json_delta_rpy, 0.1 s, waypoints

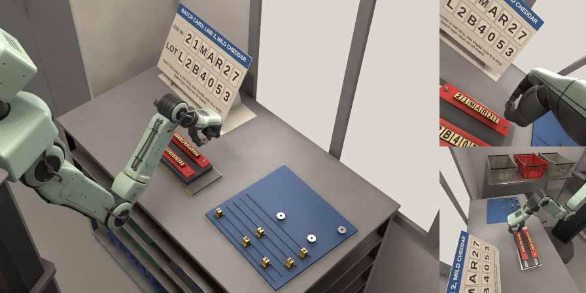R 629 -159 900, 1 -1 -100, 90 -43 1, 10, tips 20 35 148, 21 75 150, 8 54 76, -13 52 67. Camera -517 -743 2249, 62 28 -73, 42 -91 0

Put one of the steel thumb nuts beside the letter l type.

{"arm": {"position": {"x": -5.6, "y": 55.6, "z": -0.6}, "rotation": {"roll": 0.7, "pitch": 0.4, "yaw": 0.1}, "grip": 0.00, "thumb": {"thumb_x": 1.0, "thumb_y": 9.6, "thumb_z": -2.2}, "index": {"index_x": 1.2, "index_y": -10.0, "index_z": -3.2}, "middle": {"middle_x": -0.1, "middle_y": -0.8, "middle_z": 0.6}, "ring": {"ring_x": 0.1, "ring_y": -0.8, "ring_z": 0.6}}}
